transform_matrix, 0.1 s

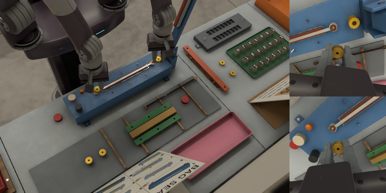R 349 -58 128, 0 0 -100, 43 90 0, 23. L 356 215 128, 1 0 -100, 47 88 0, 23. Base. Camera 868 -244 973, -40 32 -86, 56 83 5
right matrix: -0.903 0.429 0.003 0.349 0.429 0.903 -0.003 -0.058 -0.004 -0.002 -1.000 0.128; gripper: 0.023
left matrix: -0.885 0.466 0.006 0.356 0.466 0.885 0.000 0.215 -0.005 0.002 -1.000 0.128; gripper: 0.023
base: 0.000 0.000 0.000

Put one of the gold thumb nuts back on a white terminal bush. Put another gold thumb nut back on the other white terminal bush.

right matrix: -0.969 0.249 -0.005 0.326 0.249 0.969 -0.005 -0.057 0.003 -0.006 -1.000 0.122; gripper: 0.000
left matrix: -0.967 0.255 -0.013 0.326 0.255 0.967 0.005 0.214 0.014 0.001 -1.000 0.124; gripper: 0.000
